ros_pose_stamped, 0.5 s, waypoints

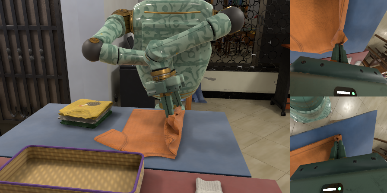R 286 50 50, 0 36 -93, 1 93 36, 2. L 540 20 107, 20 25 -95, 17 94 29, 3. Base. Camera 1334 49 437, -94 -13 -32, -14 99 0
right_pose: {position: {x: 0.2864, y: 0.0496, z: 0.0500}, orientation: {x: 0.005, y: 0.983, z: 0.182, w: 0.000}}
right_gripper: {position: 0.0021}
left_pose: {position: {x: 0.5403, y: 0.0198, z: 0.1065}, orientation: {x: 0.101, y: 0.982, z: 0.137, w: 0.088}}
left_gripper: {position: 0.0026}
base: {forward: 0.0000, left: 0.0000, turn_left: 0.000}

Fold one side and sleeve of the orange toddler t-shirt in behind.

right_pose: {position: {x: 0.2864, y: 0.0637, z: 0.0535}, orientation: {x: 0.005, y: 0.991, z: 0.134, w: 0.000}}
right_gripper: {position: 0.0002}
left_pose: {position: {x: 0.5430, y: 0.0568, z: 0.1233}, orientation: {x: -0.004, y: 0.994, z: 0.088, w: 0.066}}
left_gripper: {position: 0.0012}
